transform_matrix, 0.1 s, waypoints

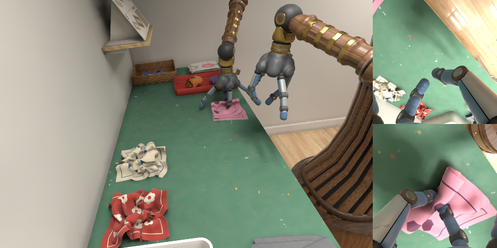R 631 -194 19, 0 2 -100, -2 100 2, 0, tips 0 -10 179, 139 0 162, 0 9 176, -141 0 161. L 560 168 208, 17 0 -99, -99 -1 -17, 15, tips 0 5 177, 140 0 161, 0 -29 179, -140 0 160. Base. Camera 865 964 644, 0 -85 -52, -99 7 -10
right matrix: -1.000 -0.018 0.000 0.631 -0.018 1.000 0.016 -0.194 0.000 0.016 -1.000 0.019; gripper: 0.000; thumb: 0.000 -0.010 0.179; index: 0.139 0.000 0.162; middle: 0.000 0.009 0.176; ring: -0.141 0.000 0.161
left matrix: 0.013 -0.985 0.171 0.560 -1.000 -0.013 0.001 0.168 0.001 -0.171 -0.985 0.208; gripper: 0.015; thumb: 0.000 0.005 0.177; index: 0.140 0.000 0.161; middle: 0.000 -0.029 0.179; ring: -0.140 0.000 0.160
base: 0.000 0.000 0.000

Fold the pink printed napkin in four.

right matrix: -1.000 -0.018 -0.001 0.631 -0.018 1.000 0.017 -0.194 0.000 0.017 -1.000 0.021; thumb: 0.000 -0.003 0.175; index: 0.140 0.000 0.161; middle: 0.000 -0.005 0.166; ring: -0.140 0.000 0.161
left matrix: 0.013 -0.985 0.171 0.560 -1.000 -0.013 0.000 0.168 0.002 -0.171 -0.985 0.208; gripper: 0.014; thumb: 0.000 0.005 0.176; ring: -0.141 0.000 0.160
base: 0.001 0.000 0.000
